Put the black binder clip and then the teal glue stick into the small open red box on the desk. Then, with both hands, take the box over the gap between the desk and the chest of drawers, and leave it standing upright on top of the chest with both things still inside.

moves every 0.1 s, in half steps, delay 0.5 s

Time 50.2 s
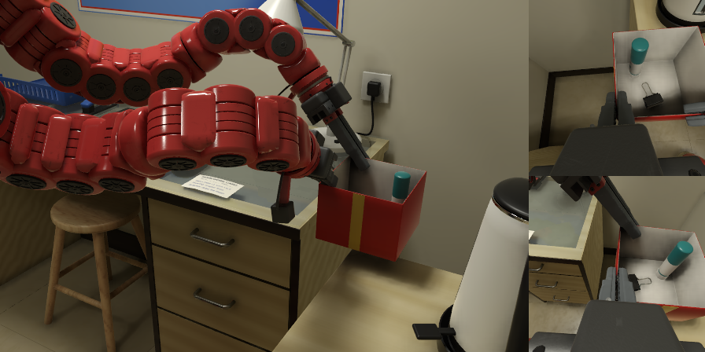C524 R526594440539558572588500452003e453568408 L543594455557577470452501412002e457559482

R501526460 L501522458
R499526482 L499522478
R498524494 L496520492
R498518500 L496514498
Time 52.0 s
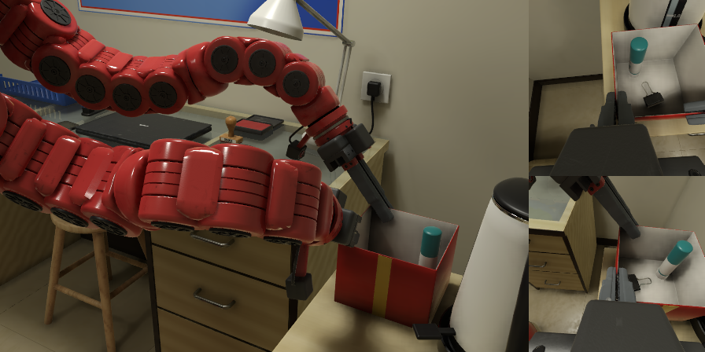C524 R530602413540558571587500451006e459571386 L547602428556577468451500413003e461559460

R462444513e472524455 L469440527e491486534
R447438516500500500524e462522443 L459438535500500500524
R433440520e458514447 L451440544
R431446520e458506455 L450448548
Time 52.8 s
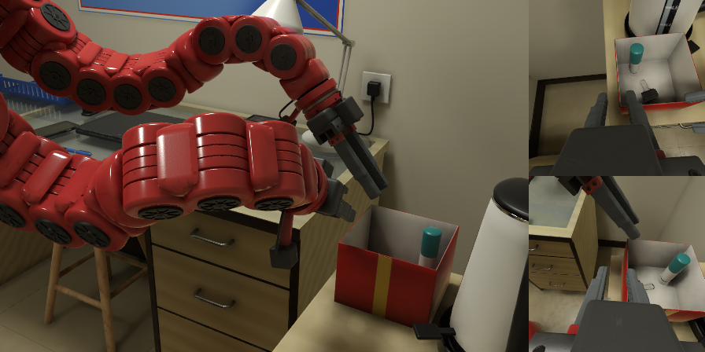C524 R524592415541559570587499450028e455573381 L542592432556577469451500413025e459557466

hold
hold
hold
hold
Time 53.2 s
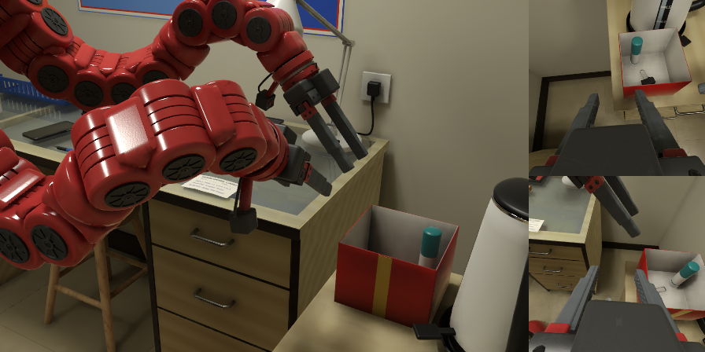C524 R514584418541559570587499450050e448574375 L534584439556577469451501413049e455557472

hold
R498498502
R496498504 L496498502
hold
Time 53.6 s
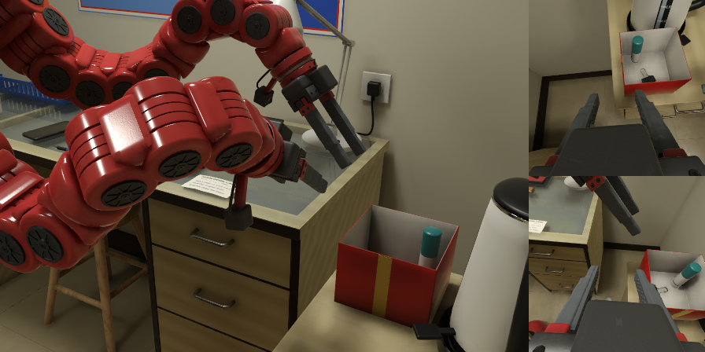C524 R513583419540558571587500451050e448574375 L534583440556577469451500413049e455556473

hold
hold
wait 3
R498498500 L498496500
hold
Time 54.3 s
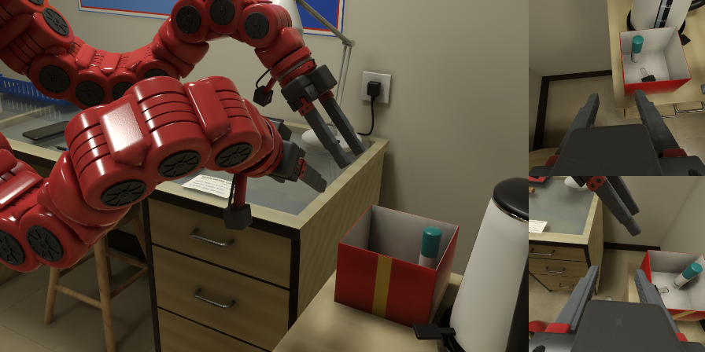C524 R512583419540558571587500451050e448574375 L533583440556577469451500413049e455556473

hold
hold
hold
hold
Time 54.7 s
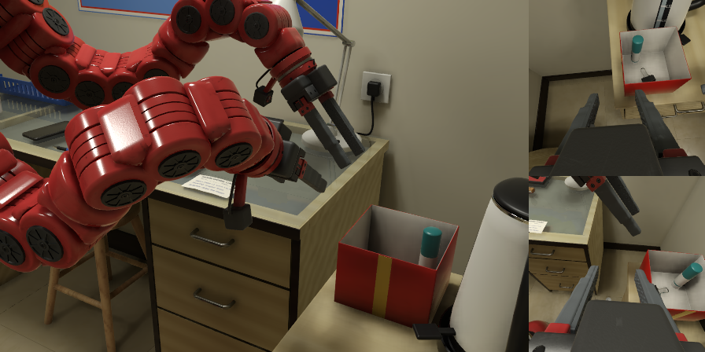C524 R512583419540558571587500451050e448574375 L534583440556577469451500413049e455556473

hold
hold
hold
hold
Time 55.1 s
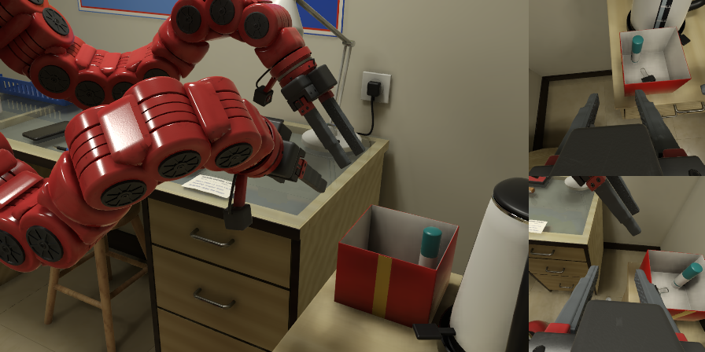C524 R512583419540558571587500451050e448574375 L534583440556577469451500413049e455556473

done
